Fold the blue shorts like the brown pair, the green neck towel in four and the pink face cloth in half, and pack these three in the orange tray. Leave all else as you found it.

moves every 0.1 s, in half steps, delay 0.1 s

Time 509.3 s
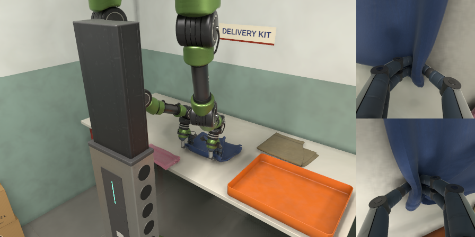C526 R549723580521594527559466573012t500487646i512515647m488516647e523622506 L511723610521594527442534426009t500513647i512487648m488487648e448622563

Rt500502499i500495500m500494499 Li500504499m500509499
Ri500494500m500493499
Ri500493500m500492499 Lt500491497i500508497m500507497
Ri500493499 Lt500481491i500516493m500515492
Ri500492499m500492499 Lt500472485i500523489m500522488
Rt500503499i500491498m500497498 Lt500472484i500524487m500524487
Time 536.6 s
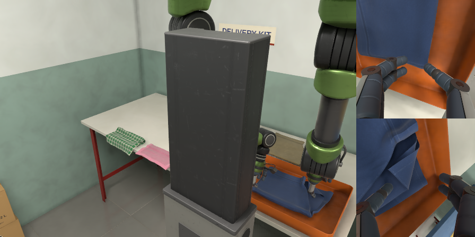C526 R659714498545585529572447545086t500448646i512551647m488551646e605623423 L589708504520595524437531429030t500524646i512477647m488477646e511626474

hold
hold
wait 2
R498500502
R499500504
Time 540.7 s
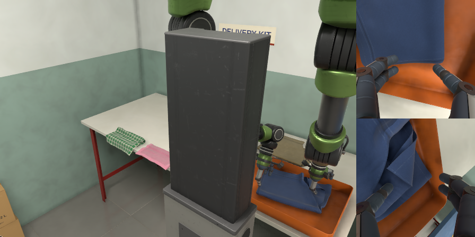C526 R665715505545585529572447545085t500449646i512551647m488551646e611619432 L597708511512598513435518426064t500541646i512460647m488460647e527624482

R485498478 L522510517491500507500
R483498476 L522514517491500507500
R483498478 L520514515493500507500
R485498478 L517514512493500505500
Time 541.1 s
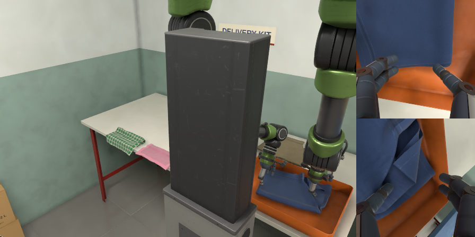C526 R662715502545585529572447545085t500448646i512551647m488551646e608621427 L601710514507599508434511426064t500541646i512460647m488460647e536621487

R488498480 L513512508495500505500
R490500483 L509510507496500503500
R491498489 L507508505
R493500491 L502504502498500502500
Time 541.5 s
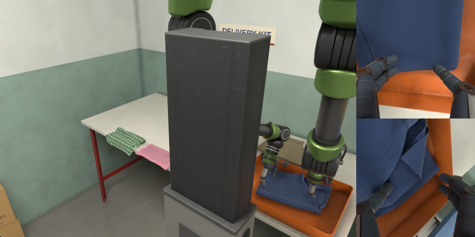C526 R660715498545585529572447545085t500448646i512551647m488551646e606622424 L604713515504600505434507426064t500541646i512460647m488460647e544618491

hold
hold
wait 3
R500500500
R500502500
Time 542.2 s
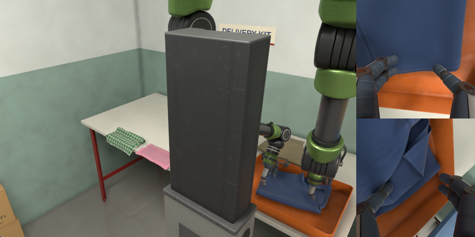C526 R660715497545585529572447545085t500448646i512551647m488551646e605623422 L604714516503600504434505425064t500541646i512460647m488460647e546616492

R500504500
R500506500t500499499
R500508500
R498498498
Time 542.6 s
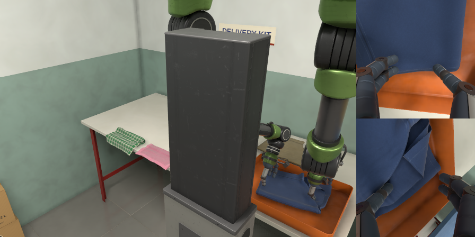C526 R660716498545585529572447545085t500448645i512551647m488551646e606622423 L604714516503600504434505425064t500541646i512460647m488460647e546616492

Rt500498500
hold
Rt500498501
hold
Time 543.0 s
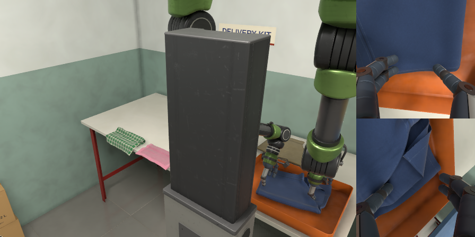C526 R660716498544585529572447545086t500448645i512551647m488551646e606622423 L604714516503600504434505425064t500541646i512460647m488460647e546616492

hold
R496500498
R495500495
R491500491
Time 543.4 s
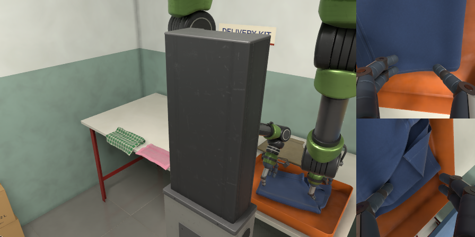C526 R660715497545585529572447545086t500448646i512551647m488551646e606622423 L604714516503600504434505425064t500541646i512460647m488460647e546616492

R489500489
R486500484
R484500482
R482500480t500497499
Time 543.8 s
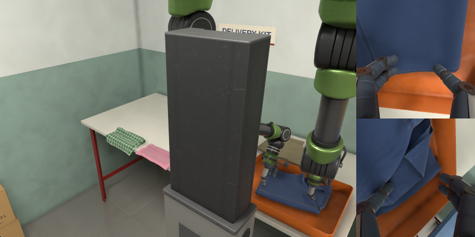C526 R658715496545585529572447545085t500449646i512551647m488551646e604623421 L604714516503600504434505425064t500541646i512460647m488460647e546616492

R484500480
R484500480
R484500480
R484500480t500497500
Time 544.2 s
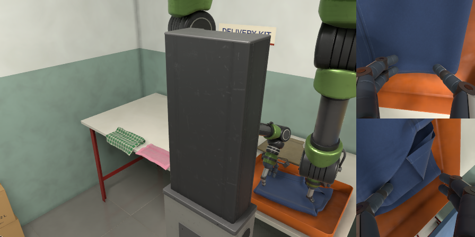C526 R656716493545585529572447545085t500448645i512551647m488551646e602624417 L604714516503600504434505425064t500541646i512460647m488460647e546616492

R484500480
R486500480
R488500484
R490500487
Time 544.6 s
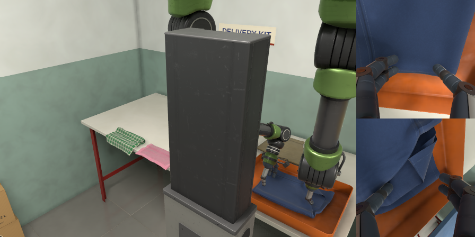C526 R654716490545585529572447545086t500448645i512551647m488551646e600625414 L604714516503600504434505425064t500541646i512460647m488460647e546616492

R493500489t500497500
R495500493
hold
hold
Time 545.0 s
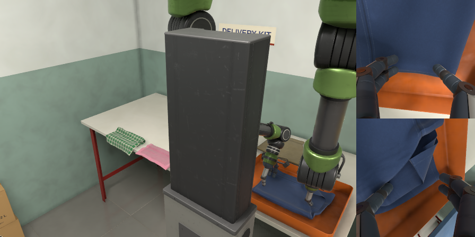C526 R652716488545585529572447545086t500448646i512551647m488551646e598625412 L604714516503600504434505425064t500541646i512460647m488460647e546616492

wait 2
L500500500
L502502500
L506506501
L508508499
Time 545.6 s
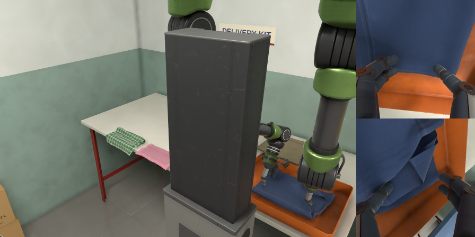C526 R652716488545585529572447545086t500448646i512551647m488551646e598625412 L605714516503600504434505425064t500541646i512460647m488460647e546616492

L508508499
L506510499
L506510501
L504512501
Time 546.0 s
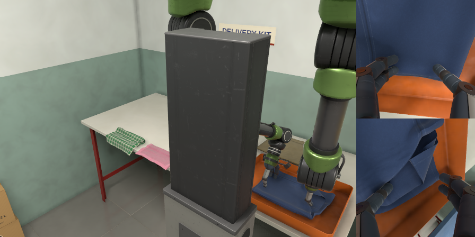C526 R652716488545585529572447545086t500448646i512551647m488551646e598625412 L606716516503600504434505425064t500541646i512460647m488460647e549614494

L500512498
L500512498
L498512498
L498512500
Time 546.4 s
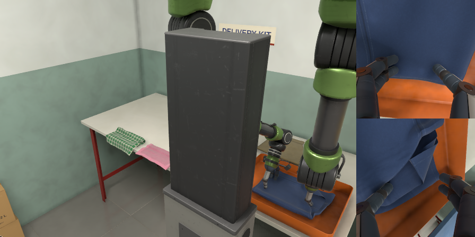C526 R652716488545585529572447545086t500448646i512551647m488551646e598625412 L607718516503600504434505425064t500541646i512460647m488460647e552612495

L498512500
L498512500
L498514498
L498514500
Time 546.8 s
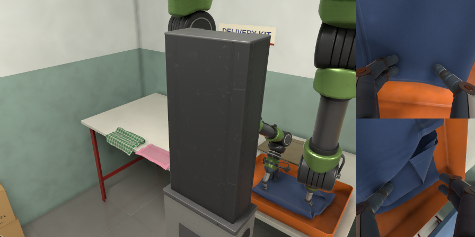C526 R652716488545585529572447545086t500448646i512551647m488551646e598625412 L607721516503600504434505425064t500541646i512460647m488460647e556610497

R498498500 L498498500
hold
L496496498t500499500
hold
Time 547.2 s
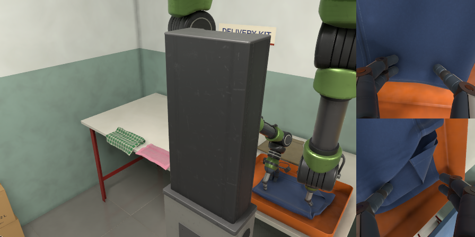C526 R652715488545585529572447545086t500448646i512551647m488551646e598625412 L607721516503600504433505425064t500542646i512460647m488460647e557609498

Rt500497499
Lt500499500
hold
Rt500498500
Rt500499500
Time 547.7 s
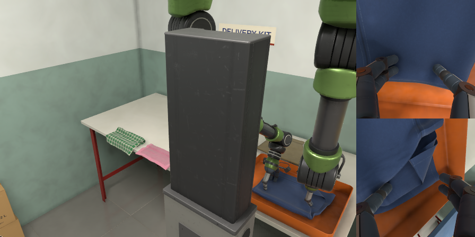C526 R652715488545585529572447545087t500447645i512551647m488551646e598625412 L607721516503600504434505425064t500541645i512460647m488460647e556610497

hold
R498498498 L498500500
R498496500t500499500 L498502500
R500492502
R499490506t500500501
R503490510
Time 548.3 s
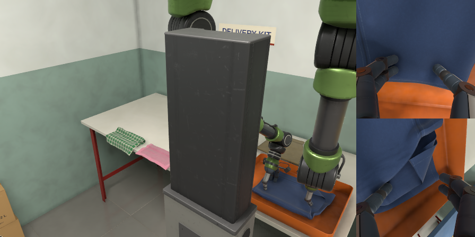C526 R652715488545585529572447545087t500446645i512551647m488551646e598625412 L607721516503600504433505425064t500541645i512460647m488460647e557609497

R506494517t500501500
R509496521
R511498522
R511500522
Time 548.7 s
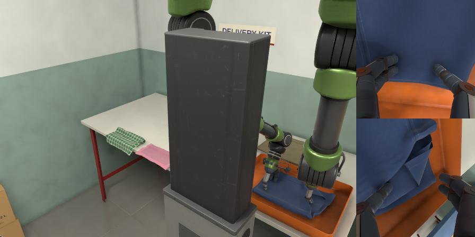C526 R654714491545585529572447545086t500447645i512551647m488551646e599625414 L607721516503600504434505425064t500541645i512460647m488460647e557609498

R512500520
R509500521
R510500519
R509500521
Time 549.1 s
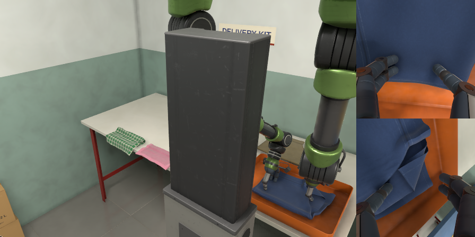C526 R656714494545585529572447545086t500447645i512551647m488551646e602624418 L607721516503600504434505425064t500541645i512460647m488460647e557609498

R509500521
R509500521
R509500521
R512500520t500501500
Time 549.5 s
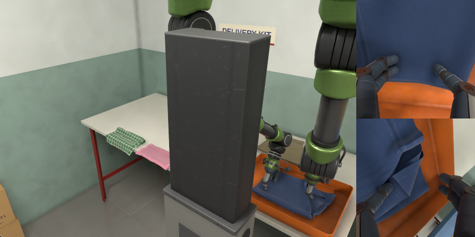C526 R658715498545585529572447545086t500447645i512551647m488551646e604623422 L607721516503600504434505425064t500541645i512460647m488460647e557609498

R514498518
R514492514
R515486510
R513482506
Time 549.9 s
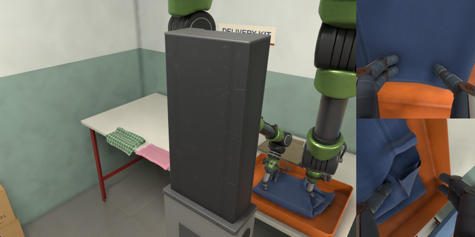C526 R660714501545585529572447545086t500447645i512551647m488551646e607621426 L607721516503600504434505425064t500541645i512460647m488460647e557609498

R512480502
R512480502
R510482501
R508486499
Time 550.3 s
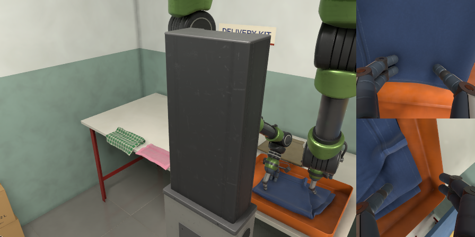C526 R662711502545585529572447545086t500448645i512551647m488551646e607621426 L607721516503600504434505425064t500541645i512460647m488460647e557609498

R506488501
hold
hold
hold
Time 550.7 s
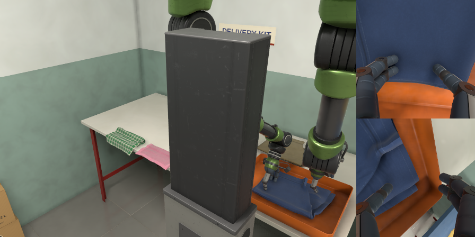C526 R664709502545585529572447545086t500448645i512551647m488551646e608621426 L607721516503600504434505425064t500541645i512460647m488460647e557609498

R495492495t500502500i500498500m500498500 L498492500t500498500i500502500m500502500
R489484491t500511500i500490500m500489500 L496484498t500496500i500503500m500503500
R482476484t500513500i500488500m500488500 L496472498t500490499i500507499m500507499
R473468478t500504500i500497500m500497500 L494462497502500498500t500485498i500512499m500511499
R463466471502496496500t500513499i500490500m500490500 L493454495509500491500t500502500i500499500m500499500
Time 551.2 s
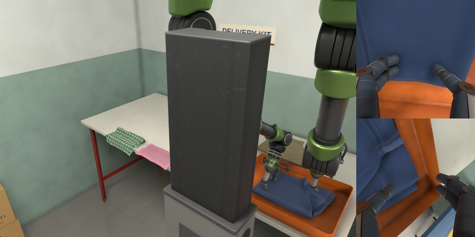C526 R662708501545585529572447545070t500456645i512543647m488543646e606622424 L607719516503600504434505425057t500537645i512463646m488463646e554612496

R452468466505492495500t500502500i500498500m500498500 L489450495518500484500
R454474468505490493500t500513498i500490499m500490499 L485456494521500480500
R469484478t500497500i500499500m500501500 L486470496
Ri500501500m500501500
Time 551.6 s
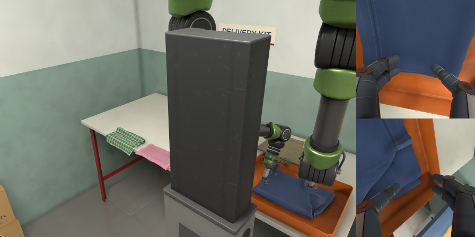C526 R656702496545583532569444547056t500464645i512537646m488537646e600625414 L606711516510599511434515426058t500538645i512463646m488463646e540620488

Rt500494501 L500498500502500498500
Ri500502500
hold
L498498498
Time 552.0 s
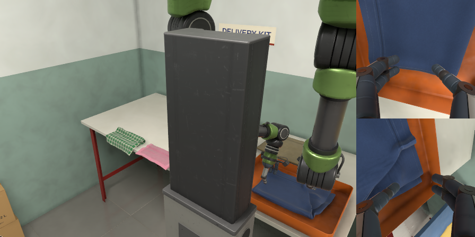C526 R654702495546582533567443547060t500461645i512538646m488537646e598625412 L605710516513598514435519427060t500539645i512462646m488462646e536621486

hold
hold
hold
hold
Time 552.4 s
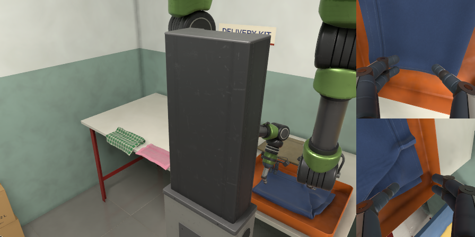C526 R654702495546582533567443547060t500461645i512538646m488538646e598625412 L605710516513598515435519427060t500539645i512462646m488462646e536621486

R491498495500498498500 L492496499502500496500
R481496490502496498500 L484492498507500493500
R466492480504494497500 L472486498513500490500
R455488474505490495500 L464478497518500484500
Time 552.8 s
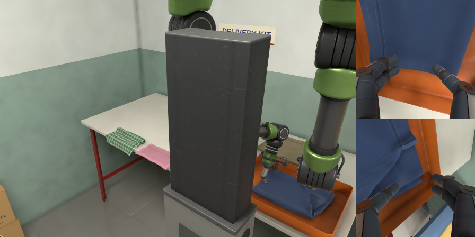C526 R653702495546582533567443548060t500461645i512538646m488538646e597625411 L604709516514598516435521427060t500539645i512462646m488462646e534622485

R444486467507488493500 L452474498523500481500
R436486464507486491500 L446470497525500475500
R432486461507486491500 L442468499530500474500
R430486461507484491500 L442468499530500474500
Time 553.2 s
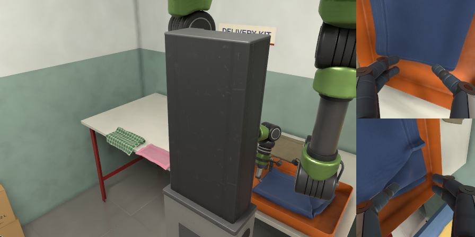C526 R645700490547579539562439550060t500461645i512538646m488538646e592626401 L598705516524593527438536430060t500539645i512462646m488462646e519625478

R431486459507484491500 L442468499530500474500
R433486459509484491500 L444468497530498474500
R438488462509486491500 L448470497527498477500
R446488467507488493500 L454474498523500479500
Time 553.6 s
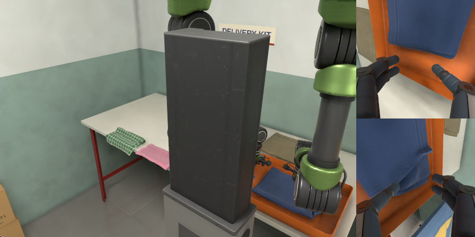C526 R633697483547575547553434552060t500461645i512538646m488538646e587625387 L588700516538582542445557438060t500539645i512462646m488462646e500626470

R457490474505490495500 L464480499518500484500
R468492482502492496500 L472486498514500488500
R481496490 L484492500509500493500
R491500495502498498500 L492496499
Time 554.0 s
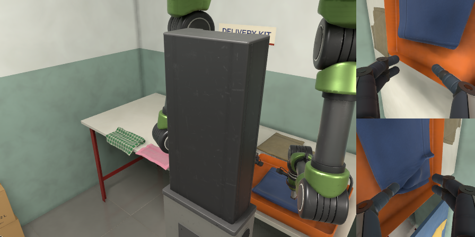C526 R625695478547571552548430553060t500461645i512538646m488538646e585623378 L582696516546572552452569446060t500539645i512462646m488462646e487623465

hold
hold
hold
hold
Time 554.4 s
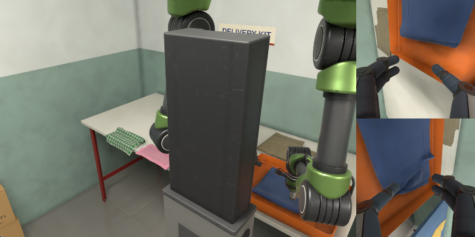C526 R624695478547571553547429553060t500461645i512538646m488538646e585623376 L581695516547571553453571447060t500539645i512462646m488462646e486623464

hold
hold
R500498500 L498502498
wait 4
B500502500
B499506500
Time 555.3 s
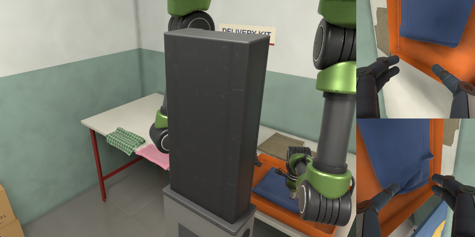C526 R624695478547571553547429553060t500461645i512538646m488538646e585623377 L581696516547571553453571447060t500539645i512462646m488462646e486623464

B498511500
B497516500
B497521500
B496526500
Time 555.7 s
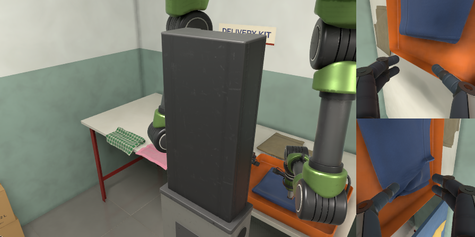C526 R621695480547571553547429553060t500461645i512538646m488538646e582623379 L578696517546571553453570447060t500539645i512462646m488462646e482623466

B495530500
B494534500
B494537500
L498498500 B494541500
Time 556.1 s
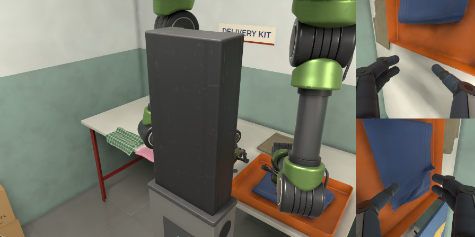C526 R611695486547571553547429553060t500461645i512538646m488538646e572623385 L567696524547571553453570447060t500539645i512462646m488462646e472623472

B493546500
B492550500
B491553500
B491556500
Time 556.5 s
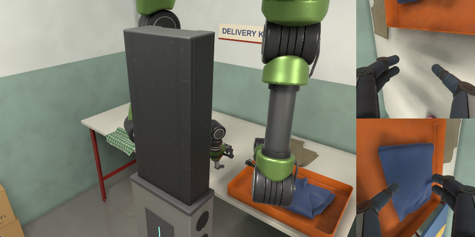C526 R595695496547571553547429553060t500461645i512538646m488538646e556623395 L552695534546571553453570447060t500539645i512462646m488462646e456623482

B490560500
B490562500
B489565500
B489567500
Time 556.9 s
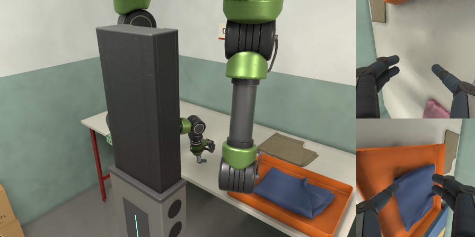C526 R574695509547571553547429553060t500461645i512538646m488538646e535623408 L531695547547571553453571447060t500539645i512462646m488462646e436623495

B489569500
B489571500
B488573500
B488574500
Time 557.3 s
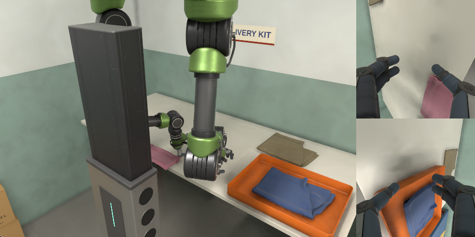C526 R550695525547571553547429553060t500461645i512538646m488538646e511623423 L507695562547571553453571447060t500539645i512462646m488462646e411623511

B488574501
B488575501
B487576500
B488576500
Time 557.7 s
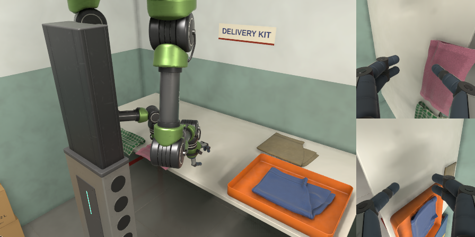C526 R524695541547571553546429553060t500461645i512538646m488538646e485623440 L480695579547571553453571447060t500539645i512462646m488462646e385623527

B488575500
B488575500
B488574500
B488573500
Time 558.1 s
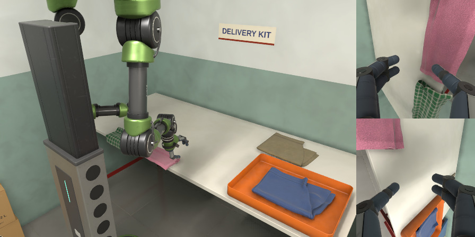C526 R497695558547571553546429553060t500461645i512538646m488538646e458623456 L453695596547571553453571447060t500539645i512462646m488462646e358623544

B488571500
B488570500
B489568500
B490566500
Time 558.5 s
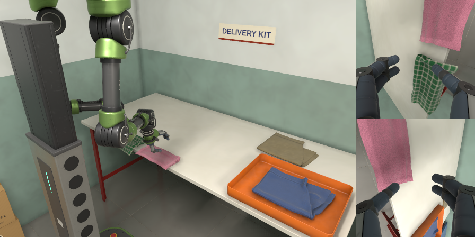C526 R471695574547571553546429553060t500461645i512538646m488538646e433623472 L428695612547571553453571447060t500539645i512462646m488462646e333623560

R500500498 B490563500
B490560500
B490557500
B491554500
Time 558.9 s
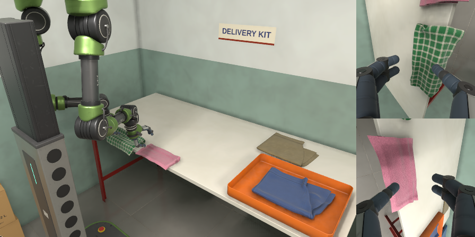C526 R449695588547571553546429553060t500461645i512538646m488538646e410623486 L405695626547571553453570447060t500539645i512462646m488462646e310623574

B492551500
B493547500
B493544500
B494539500
